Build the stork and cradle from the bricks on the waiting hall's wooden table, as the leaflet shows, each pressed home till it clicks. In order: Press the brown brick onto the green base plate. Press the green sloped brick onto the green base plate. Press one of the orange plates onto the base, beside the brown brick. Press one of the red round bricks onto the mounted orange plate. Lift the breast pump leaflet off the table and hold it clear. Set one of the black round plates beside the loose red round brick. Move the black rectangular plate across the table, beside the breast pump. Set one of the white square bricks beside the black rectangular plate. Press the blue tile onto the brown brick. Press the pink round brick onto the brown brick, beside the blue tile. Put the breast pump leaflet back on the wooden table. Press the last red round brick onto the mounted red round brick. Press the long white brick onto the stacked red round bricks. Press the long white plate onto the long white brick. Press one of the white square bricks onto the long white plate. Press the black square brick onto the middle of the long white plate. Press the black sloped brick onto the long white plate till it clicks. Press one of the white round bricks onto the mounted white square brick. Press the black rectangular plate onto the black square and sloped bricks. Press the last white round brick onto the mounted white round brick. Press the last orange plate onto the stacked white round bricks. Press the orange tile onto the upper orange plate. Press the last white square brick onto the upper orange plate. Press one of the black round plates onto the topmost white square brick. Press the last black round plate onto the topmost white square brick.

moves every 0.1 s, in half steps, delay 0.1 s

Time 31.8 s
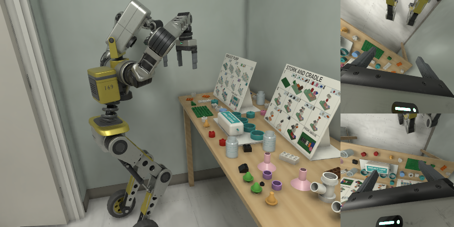C521 R517559558500600500447500585110e491520492 L481565620500600500447500585110e427498667

hold
R500496500 L500496500
R500482500e500482500 L500482500e500482500
R500466500e500464500 L500466500e500464500
R500454500e500456500 L500454500e500456500
R500448500e497454501 L500448500e498458499
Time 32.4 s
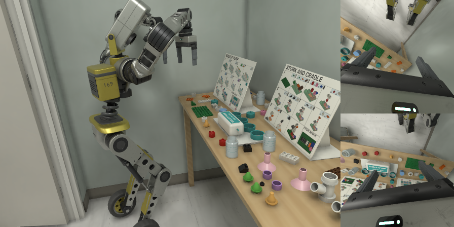C521 R517553558500600500447500585110e491516493 L481559620500600500447500585110e427494667

R500452500e499456502 L500452500e498458499
R500458500e500458500 L500458500e500458500
R500460500e500460500 L500460500e502458501
R500460500e500458500 L500460500e500460500
R500464500e501462498 L500464500e502460501
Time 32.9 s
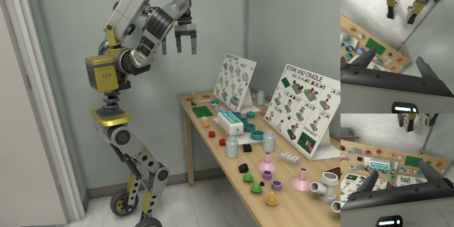C521 R517541558500600500447500585110e491504493 L481546620500600500447500585110e427483667

R500478500e503470497 L500478500e502466501
hold
hold
hold
hold
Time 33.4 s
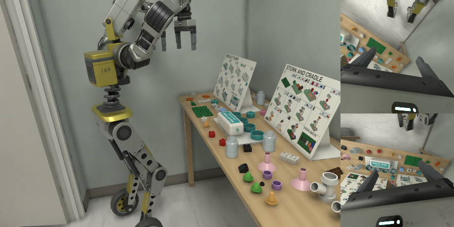C521 R517537558500600500447500585110e491498492 L481543620500600500447500585110e427476668

hold
B500500499
B501500495
B502500490
B503500484
B503500478
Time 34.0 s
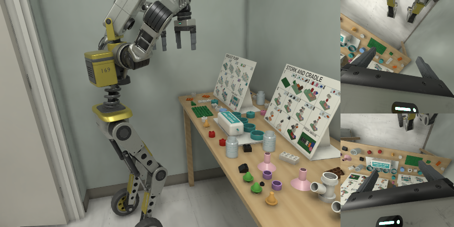C521 R516537556500600500449500586110e490498492 L482543619500600500449500586110e429476668

B504500473
B506500467
B507500462
R500500500 B507500457
B508499452
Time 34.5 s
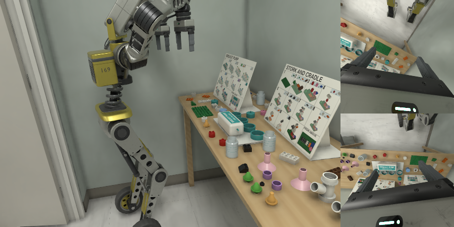C521 R515537546500600500459500591110e482498486 L488543613500600500459500591110e440476667

B509499447
R501500498 L501500498 B510499443
B510500439
B510500435
B511499431
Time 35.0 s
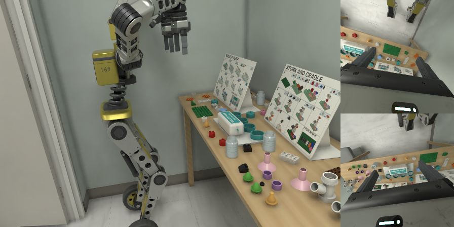C521 R509537529500600500480500598110e464499477 L497543600500600500480500598110e461476663

B512499428
B513499425
B513499422
B513499420
L501500498 B514499418
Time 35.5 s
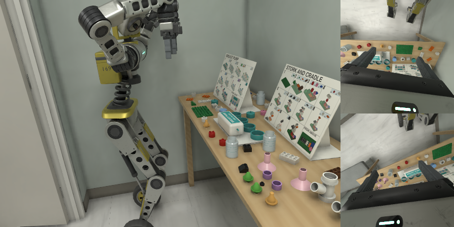C521 R495537509500600500508500600110e439499472 L504543580500600500508500600110e487476652

B514499417
B514499416
R498500499 B514499415
B514499414
B514499414
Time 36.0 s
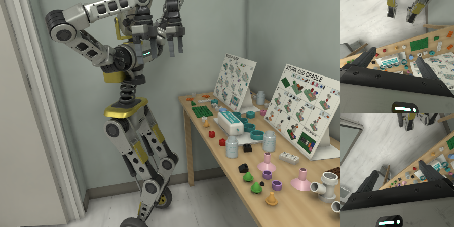C521 R474537492500600500539500592110e409499474 L505543557500600500539500592110e511476630

B514499415
B514499416
B514499417
B514499419
B513499421
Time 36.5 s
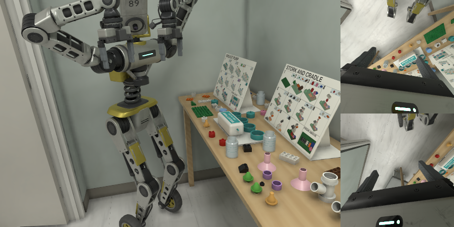C521 R449537483500600500566500575110e381499487 L498543534500600500566500575110e528476602

B513499423
B512499425
B512499429
B511499432
B511500436
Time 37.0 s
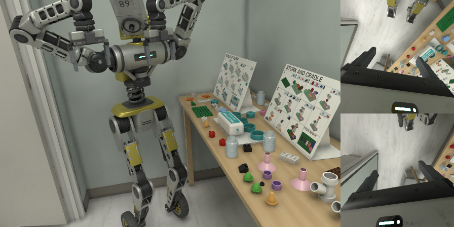C521 R425537481500600500585500553110e360499505 L487543517500600500585500553110e534476573

B510500439
B510500444
B509499448
R501500498 B508499453
B507500458
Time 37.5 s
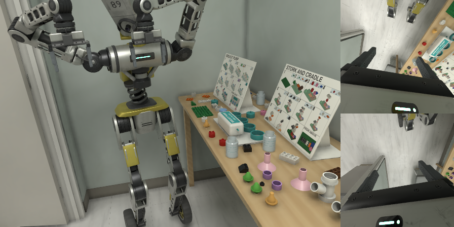C521 R407537485500600500594500534110e349499522 L475543506500600500594500534110e533476550

B506500463
R502500501 L502500501 B505500468
B504500474
B503500480
L502500501 B503500485
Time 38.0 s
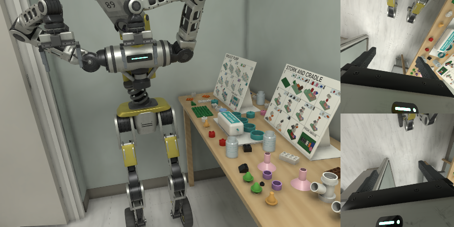C521 R397537489500600500598500522110e344499534 L467543502500600500598500522110e530476537

R503500499 B502500490
hold
B507500499
B520500499
B535500497
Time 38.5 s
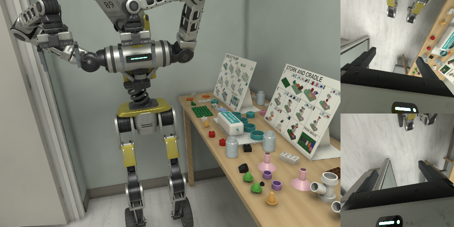C521 R396537488500600500598500519110e343498535 L466542500500600499598500519110e530476533

B546500496
B555500495
R500500500 B560499495
B561499495
B558500495
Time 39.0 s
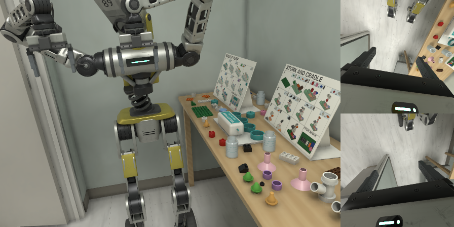C521 R400537461500600500598500518110e348498512 L470543472500600500598500518110e534476507

B552500495
B543500496
B531500497
B517500498
hold
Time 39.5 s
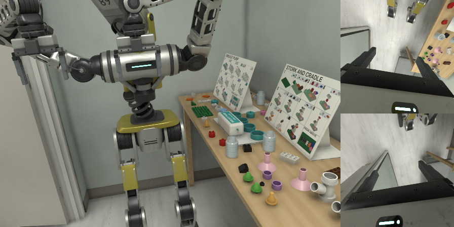C521 R403537438500600500599500516110e352498488 L473543447500600500599500516110e538476480

hold
hold
hold
hold
hold
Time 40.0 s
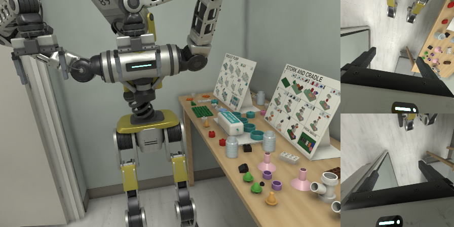C521 R402537439500600500599500516110e352498487 L473543448500600500599500516110e538476479

hold
L528516497500474500460
L561532494500448500460
L585542492500428500460e563510520
L596548491500416500481e578524512
L601552491500410500500e589540506
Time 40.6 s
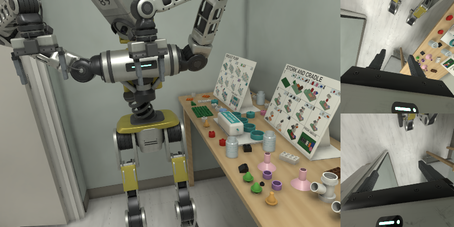C521 R402537439500600500599500516110e352498487 L485548447500600500588500548061e546477482

L603554491500408500500e594552505
L605554490500406500500e589556512
L603554489500406500500e588564516
L603552491501408498500e586576519
L603552491501408498500e582584526
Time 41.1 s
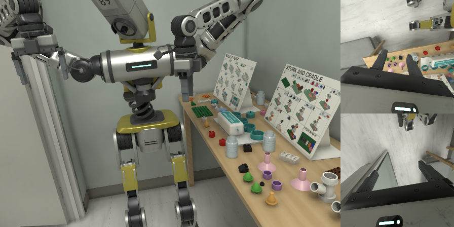C521 R402537439500600500599500516110e352498487 L513563444499600500520500598052e571492484

L603554489501408498500e575590533
L603554489501408498500e567592538
L605554490501406498500e556590545
L606552488499406497500e544584549
L606552488499408497500
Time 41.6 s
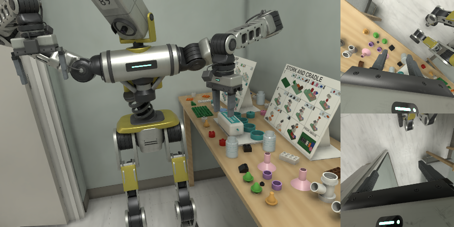C521 R402537439500600500599500516110e352498487 L540578442499600500438499578052e590516494

L604552487501408498500e524560546
L603552489500406500500
L605552490501406498500
L606552488501408498500
L604554487499408497500
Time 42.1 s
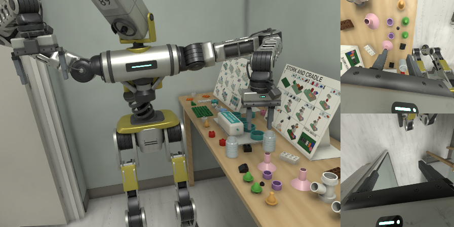C521 R403537439500600500599500516110e352498487 L569593439499600500400499502052e596531506

L604554487499408497500
L605552490500408500500
L605552490500408500500
L604552487499408497500
L602552487499408497500
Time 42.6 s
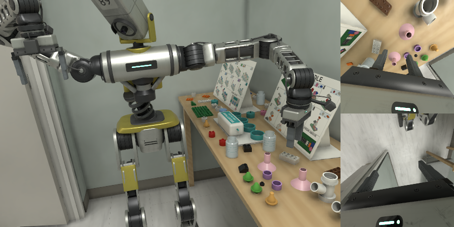C521 R402537439500600500599500516110e352498487 L597608437499600501434500425052e596536507

L600552486498408499500
L594550484498414499500
L586548479501422498500
L563542471501436498500
L537532466498450499500
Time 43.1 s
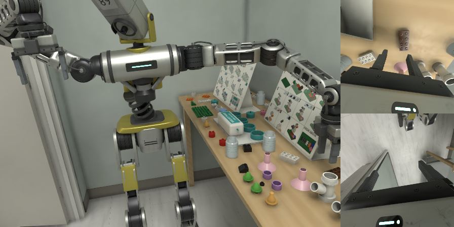C521 R402537439500600500599500516110e352498487 L624622434499600501511501401052e594540493

L517518476496472499500
hold
hold
hold
hold
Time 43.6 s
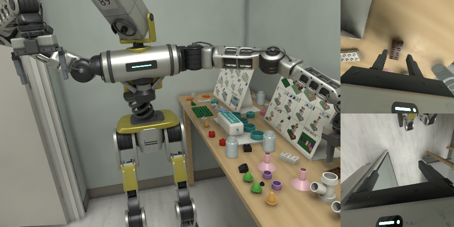C521 R402537439500600500599500516110e352498487 L629626430500600500534500406052e591544485

L497516501502502501500
L494532504
L494538504500502500500
L497534501
L500526500
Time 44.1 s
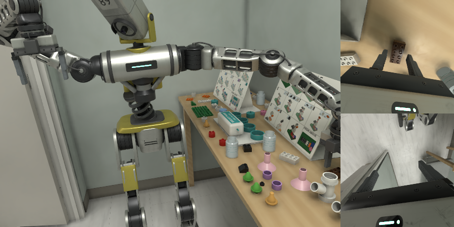C521 R402537439500600500599500516110e352498487 L628633430500600500533500406052e590547484

L500516500
L500508500
hold
hold
hold
L500500500500500500460
